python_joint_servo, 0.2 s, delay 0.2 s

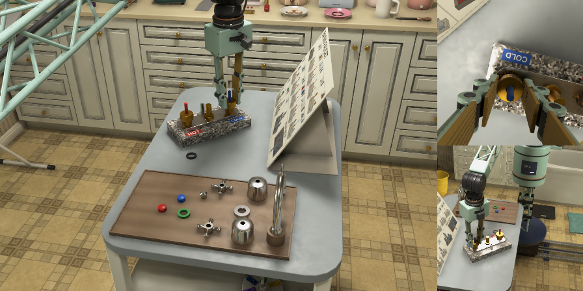R joints 10 73 44 0 63 121, 1085 -189 90, 0 0 -100, -75 66 0, 38. Torso joints 290. Base. Camera -140 -466 765, 80 21 -56, 23 -97 -3
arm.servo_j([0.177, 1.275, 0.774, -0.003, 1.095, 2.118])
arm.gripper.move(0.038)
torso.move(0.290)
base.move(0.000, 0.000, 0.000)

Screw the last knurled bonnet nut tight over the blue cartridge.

arm.servo_j([0.176, 1.273, 0.777, -0.001, 1.095, 2.562])
arm.gripper.move(0.000)
